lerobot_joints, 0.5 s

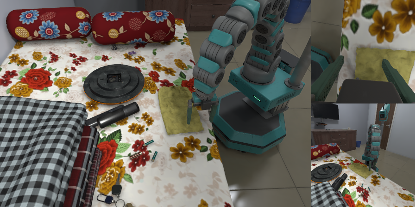R joints -16 10 -2 20 3 23 -51, 575 171 50, 0 0 -100, 92 -39 0, 80. Torso joints 211. Camera 1035 641 771, -34 -62 -70, -87 49 -1
{"j1.pos": -16.1, "j2.pos": 10.1, "j3.pos": -1.6, "j4.pos": 19.8, "j5.pos": 3.1, "j6.pos": 23.4, "j7.pos": -50.6, "grip.pos": 99, "t1.pos": 210.5}

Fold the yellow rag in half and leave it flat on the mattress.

{"j1.pos": -16.2, "j2.pos": 10.7, "j3.pos": -1.7, "j4.pos": 20.2, "j5.pos": 3.1, "j6.pos": 22.4, "j7.pos": -50.5, "grip.pos": 27, "t1.pos": 210.5}
